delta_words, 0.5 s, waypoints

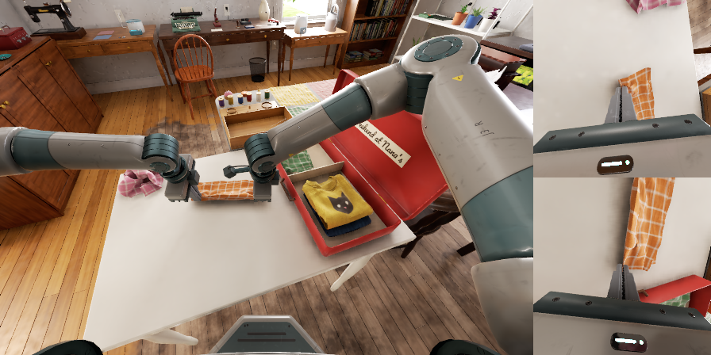R -11 549 403, 0 97 25, 0 -25 97, 2. L -236 550 403, 0 97 24, 0 -24 97, 2. Base. Head 0 48. Camera 584, 0 75 67, 100 0 0

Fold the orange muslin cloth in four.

R right 1 down 13 near 16 tipaway 2 open 1 L down 12 near 16 tipaway 1 open 1 B500500500
